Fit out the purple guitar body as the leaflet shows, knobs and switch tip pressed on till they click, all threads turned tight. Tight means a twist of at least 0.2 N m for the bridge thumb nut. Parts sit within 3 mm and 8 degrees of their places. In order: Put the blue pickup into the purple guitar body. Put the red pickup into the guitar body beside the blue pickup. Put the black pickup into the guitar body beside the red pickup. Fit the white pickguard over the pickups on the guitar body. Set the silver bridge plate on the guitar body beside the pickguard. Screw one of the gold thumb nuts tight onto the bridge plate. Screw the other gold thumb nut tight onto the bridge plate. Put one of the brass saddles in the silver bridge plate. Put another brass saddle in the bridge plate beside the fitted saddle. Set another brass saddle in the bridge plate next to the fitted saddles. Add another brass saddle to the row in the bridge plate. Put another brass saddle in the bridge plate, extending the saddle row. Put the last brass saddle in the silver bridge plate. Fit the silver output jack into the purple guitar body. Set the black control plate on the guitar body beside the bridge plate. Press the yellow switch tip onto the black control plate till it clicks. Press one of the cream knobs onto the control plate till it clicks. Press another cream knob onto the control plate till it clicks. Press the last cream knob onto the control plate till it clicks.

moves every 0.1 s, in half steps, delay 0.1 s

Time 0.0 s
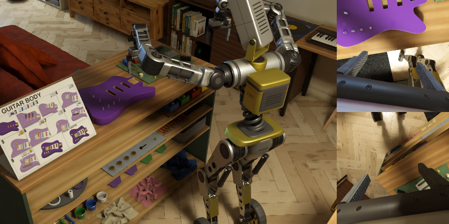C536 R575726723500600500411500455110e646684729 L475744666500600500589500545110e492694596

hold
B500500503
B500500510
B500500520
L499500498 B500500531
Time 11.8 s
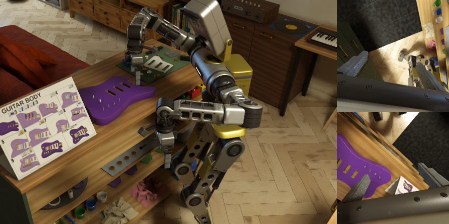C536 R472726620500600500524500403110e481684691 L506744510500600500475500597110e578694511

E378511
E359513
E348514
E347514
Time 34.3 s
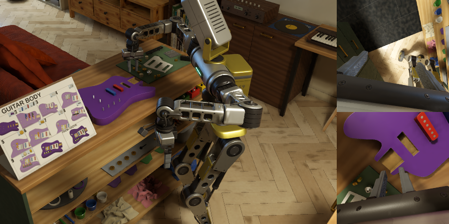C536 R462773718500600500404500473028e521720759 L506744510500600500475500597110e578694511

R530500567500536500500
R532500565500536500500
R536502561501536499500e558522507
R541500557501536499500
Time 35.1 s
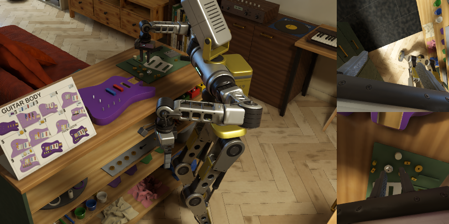C536 R478773746500600499404500528028e547728763 L506744510500600500475500597110e578694511

R550500549500536500500e557518492
R555500547500536500500e561500491
R558500544501536499500e566488489
R557500543501536499500e562482488
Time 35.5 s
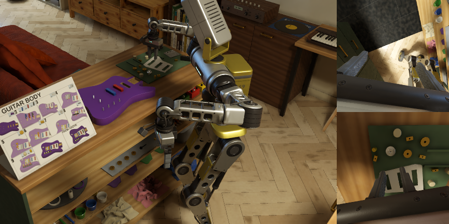C536 R489773757500600499416501554031e560730761 L506744510500600500475500597110e578694511

R556500541500536500500e556488485
R557500540500536500500
R557504543500536500500
R557506546500536500500
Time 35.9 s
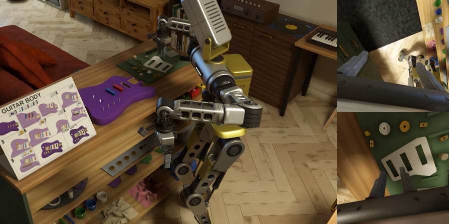C536 R502773766500600500434500575031e572728758 L506744510500600500475500597110e578694511

R556506544501536499500e541510480
R556508544501536499500
R556510544500536500500
R557510546500538500500
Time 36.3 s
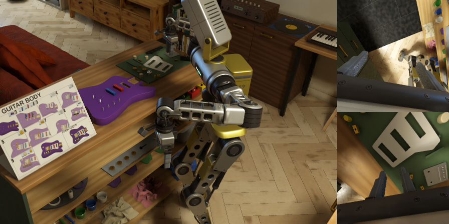C536 R514775776500600500457500590031e582729753 L506744510500600500475500597110e578694511

R555512547500538500500e525508483
R553514547501536499500
R551516545501534499500
R550516547500536500500
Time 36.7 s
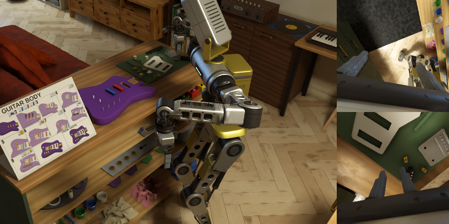C536 R526777787500600500485500599031e587730750 L506744510500600500475500597110e578694511

R548514545501534501500e509510492
R543512539501530501500
R531510529500522500500
R520506520501514499500
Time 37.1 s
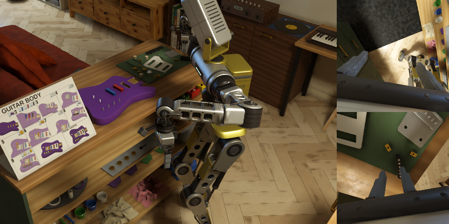C536 R537781796499600500510500599031e590732748 L506744510500600500475500597110e578694511

R509502510501508499500
hold
R501500501
hold
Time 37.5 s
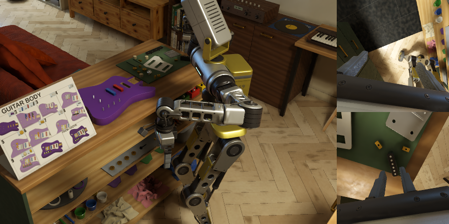C536 R540782799500600500518500598031e590731748 L506744510500600500475500597110e578694511

R500502500
R497514500
R496526501
R496538501
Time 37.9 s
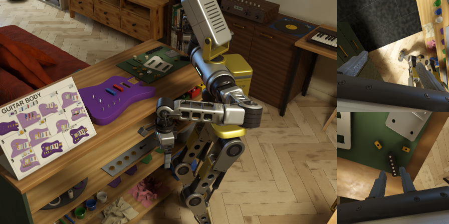C536 R540783799500600500517500598031e590732748 L506744510500600500475500597110e578694511

R497542500500498500500
R500536500e497522497
R500528500e497520497
R501516499e502510496
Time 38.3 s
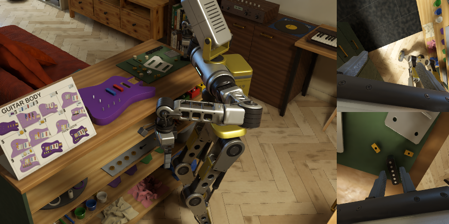C536 R539791799500600500516500599031e589735747 L506744510500600500475500597110e578694511

hold
R500500500
R500500500500500500469
hold
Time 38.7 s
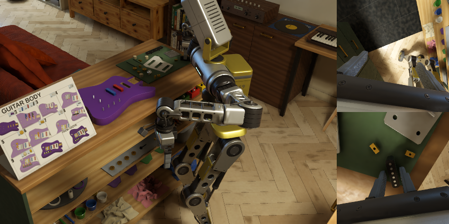C536 R539793799500600500516500599031e589736747 L506744510500600500475500597110e578694511

hold
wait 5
R501498501
hold
hold
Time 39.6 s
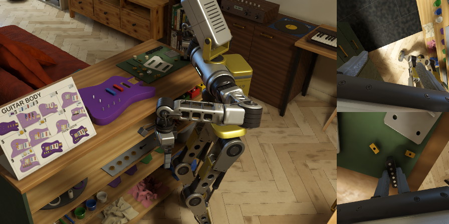C536 R539793799500600500516500599017e589736747 L506744510500600500475500597110e578694511

R497500500
hold
R499496501
R500482500
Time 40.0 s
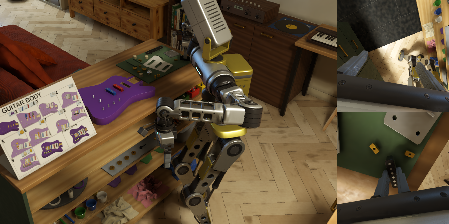C536 R539793799500600500516500599017e589736747 L506744510500600500475500597110e578694511

R499466499
R493450493500502500500
R483440481500504500500
R461446460500508500500e498486504
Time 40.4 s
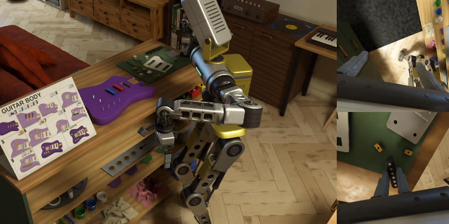C536 R538784798500600500518500598017e589733748 L506744510500600500475500597110e578694511

R440460439500510500500e493496507
R429468429500512500500e487484512 L500500500
R427474428497512500500e481472517
R423482432499512501500
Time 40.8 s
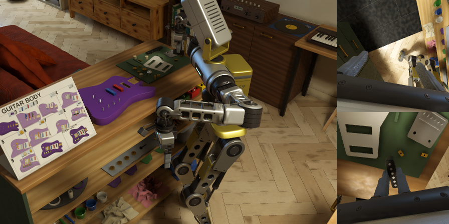C536 R525775785500600501525499597017e588730749 L506744510500600500475500597110e578694511

R419490436499512501500
R413494439500512500500
R411498440500512500500e435502532
R413498439500512500500e428506530
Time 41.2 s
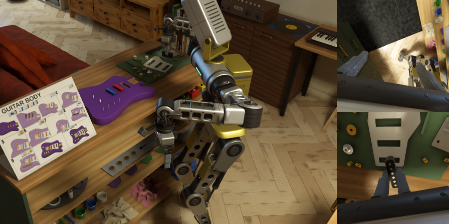C536 R506774770500600501534499594017e579726755 L506744510500600500475500597110e578694511

R416498436499514501500
R416500433499514501500
R419500433500512500500
R423500429500512500500
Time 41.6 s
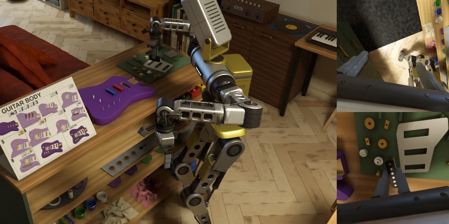C536 R488773756500600500543500590017e562725761 L506744510500600500475500597110e578694511

R426500424500512500500e412498506
R432500418499512501500
R440498415500512503500
R445500412500514500500
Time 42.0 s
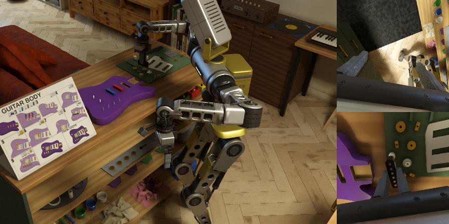C536 R472773739500600500551500586017e542724763 L506744510500600500475500597110e578694511

R446502409500514500500
R444510408500512500500
R448514409499512501500
R455516417499512501500
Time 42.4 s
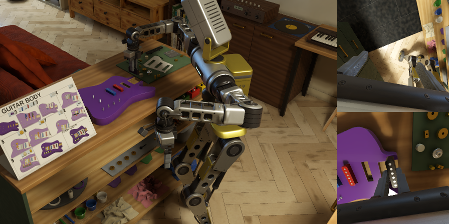C536 R460775718500600501559499581017e522720759 L506744510500600500475500597110e578694511

R462516427500510500500
R469512444500508500500
R478508461
R490504480499502501500
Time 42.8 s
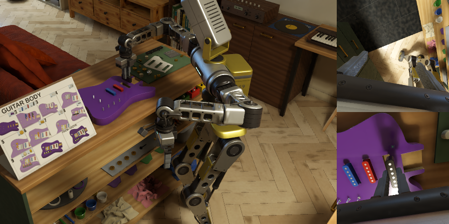C536 R452778704500600500565499576017e507720752 L506744510500600500475500597110e578694511

R496500493
R500498500
hold
R500500500
hold
R499510501
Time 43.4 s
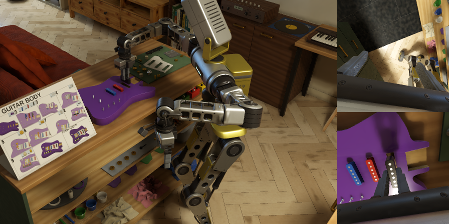C536 R451778702500600500565500576017e505720751 L506744510500600500475500597110e578694511

R500526503
R500532503
R500524503501500501500
R500516500
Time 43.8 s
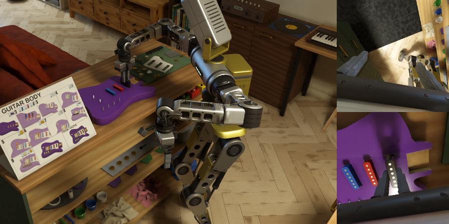C536 R451783702500600500565500576017e505721751 L506744510500600500475500597110e578694511

R501514499
R501520499
R500526500
R500528500
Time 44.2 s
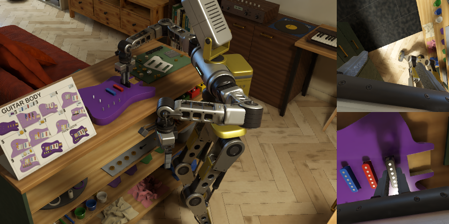C536 R451785702498600502565500576017e504721751 L507744510500600500475500597110e578694511

hold
R497520503
hold
hold
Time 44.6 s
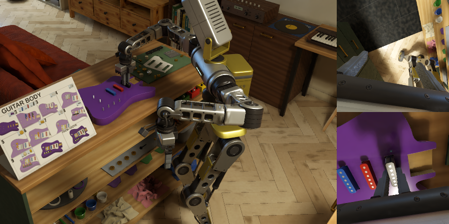C536 R452786702498600501565500576017e504722750 L507744510500600500475500597110e578694511

R496506504
R497500503
R498502504
R500508503
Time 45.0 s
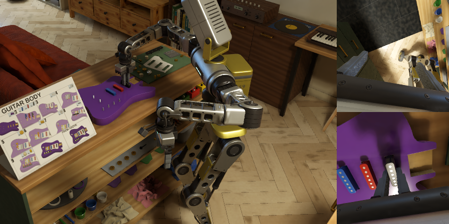C536 R452786702499600501565500576017e504722750 L506744510500600500475500597110e578694511

R500514503
R498518504
R498520504
hold
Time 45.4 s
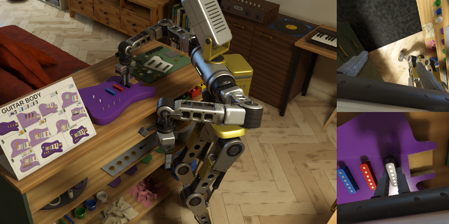C536 R452787702498600501565500576017e504722750 L507744509500600500475500597110e578694511

hold
R500504503
R497488503
R493462501
R488444495499500499500
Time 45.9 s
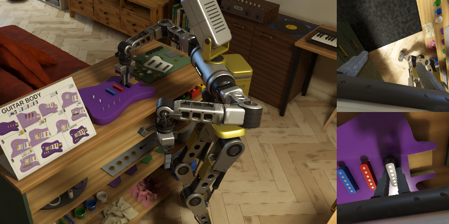C536 R451786702499600500565500576017e504722751 L506744510500600500475500597110e578694511

R461456484496500496500e467482476 Le500500500
R432478472495500491500
R417492467493500490500
R414498464492500491500
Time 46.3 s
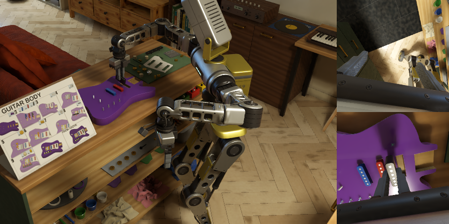C536 R443777699503600498565500576017e497719745 L506744510500600500475500597110e578694511

R413498465492500491500
R413500468493500493500
R420500470493500493500
R431502474495500494500
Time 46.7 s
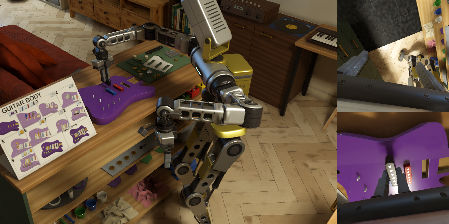C536 R424776691511599492565499576017e482719728 L506744510500600500475500597110e578694511

R447502480496500496500
R463502485497500497500
R481514493
R494528500
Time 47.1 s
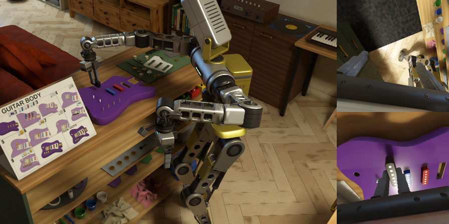C536 R412777686516598488565499576017e474721708 L506744510500600500475500597110e578694511

R500530503
R500524500
R500518500
R499512499
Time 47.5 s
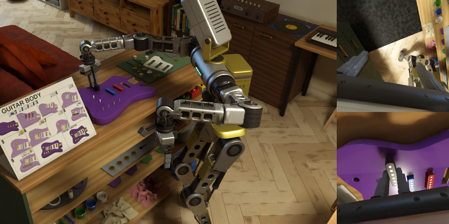C536 R411783686516598488565499576017e473724706 L506744510500600500475500597110e578694511

R500506500
hold
R500500503
hold
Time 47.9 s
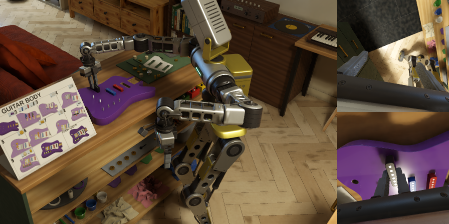C536 R411784686515598488565499576017e473725706 L506744510500600500475500597110e578694511

hold
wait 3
R501500499
R500500497
hold
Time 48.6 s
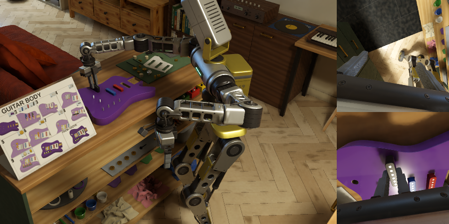C536 R411784686515598488565499576017e473725706 L506744510500600500475500597110e578694511

hold
hold
R500502500500500500511
hold
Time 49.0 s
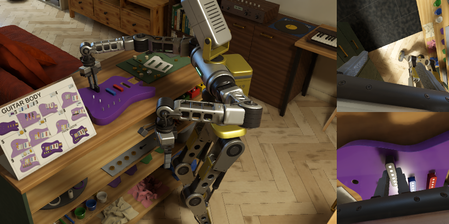C536 R411784686515598488565499576017e473725706 L506744510500600500475500597110e578694511

hold
R500500500
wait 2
R501486501
R501470501
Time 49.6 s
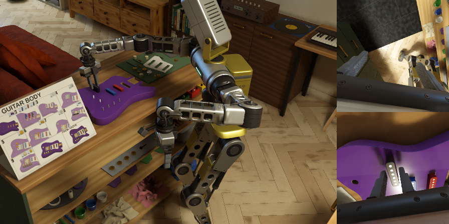C536 R411784686515598488565499576028e473725706 L506744510500600500475500597110e578694511

R500460500504500504500
R500460497508500512500
R500468497512500516500
R501478501513500518500
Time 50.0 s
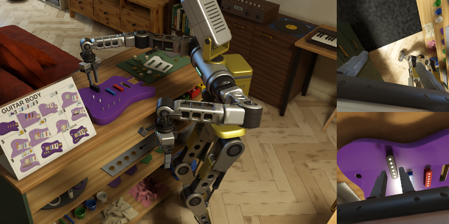C536 R411777686511599491565499576028e474720710 L506744510500600500475500597110e578694511

R501486499511500515500
R500490500508500509500
R499496499
hold
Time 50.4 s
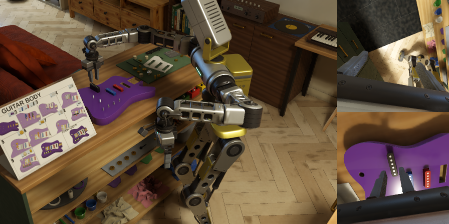C536 R411773686500600500565500576028e477717716 L506744510500600500475500597110e578694511

hold
R501500501
hold
R500502500
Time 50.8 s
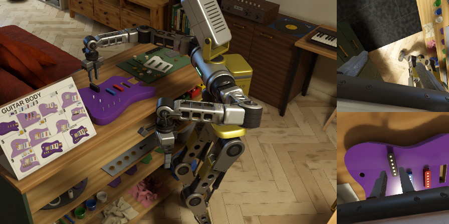C536 R411773686500600500565500576028e477717716 L506744510500600500475500597110e578694511

R500512500
R499526501
R499536501
R499540501
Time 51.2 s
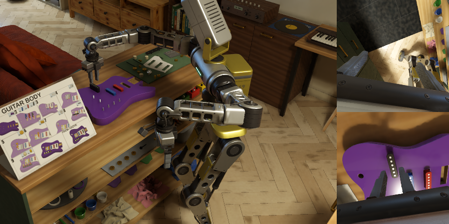C536 R411776686500600500565500576028e477718716 L506744510500600500475500597110e578694511

R500538500501502501500
R500528500
R500514500
R500504500
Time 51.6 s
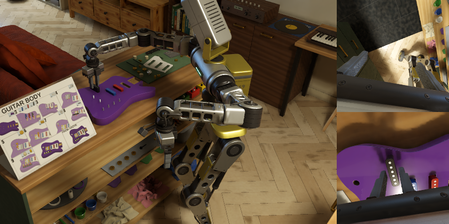C536 R411784686500600501566500576028e476722716 L506744510500600500475500597110e578694511

hold
R500500500500500500472
hold
hold
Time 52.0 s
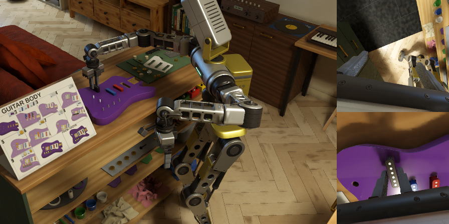C536 R411784686500600501566500576017e476722716 L506744510500600500475500597110e578694511

hold
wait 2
R501482501
R504462502
R517450507e514470525
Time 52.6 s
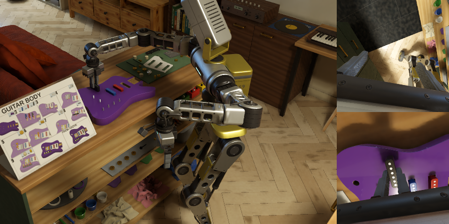C536 R411782686500600501566500576017e477722716 L506744510500600500475500597110e578694511

R536452513
R565476528
R589500536
R601514541
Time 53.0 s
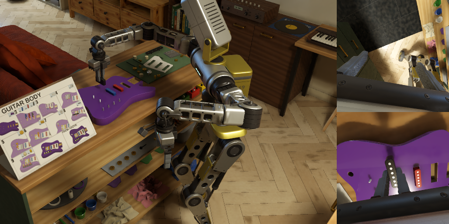C536 R422775691499600501566500576017e482716726 L506744510500600500475500597110e578695512

R601516538
R596514535
R585512532
R567510526
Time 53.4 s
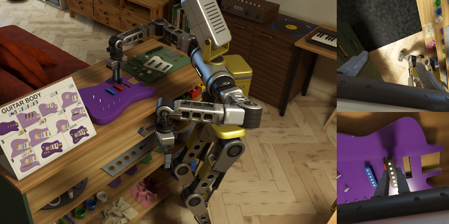C536 R443777699499600501566500576017e496718744 L506744510500600500475500597110e578695512

R546508518
R522504510
hold
R500500500
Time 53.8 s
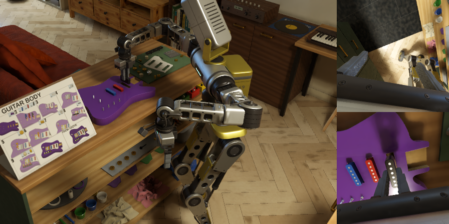C536 R452779702500600501566500576017e505720751 L506744510500600500475500597110e578695512

R500500500
R501502501
R500518500e500496500
R500532500
R499528499501500501500
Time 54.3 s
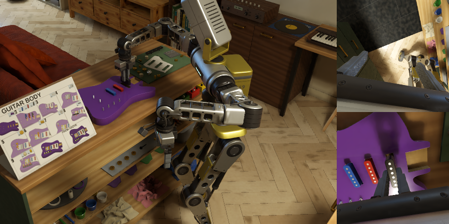C536 R452781702500600501566500576017e505719751 L506744510500600500475500597110e578694511

R500520500
R499514499
R500514500
R500516500
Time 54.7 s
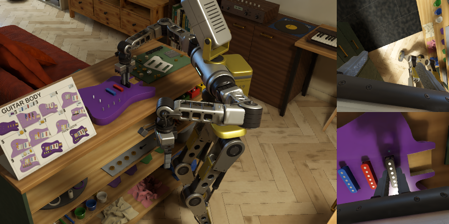C536 R451786702499600501566500575017e504720750 L506744510500600500475500597110e578694511

R500516500
hold
R500502500
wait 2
R500502500500500500510
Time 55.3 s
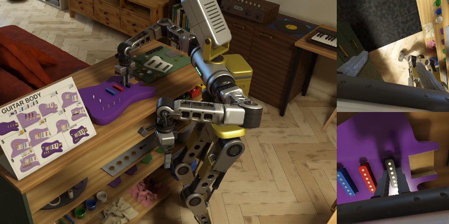C536 R451788702499600501566500576017e504721750 L506744510500600500475500597110e578694511

R500502500500500500508
hold
hold
R501500501
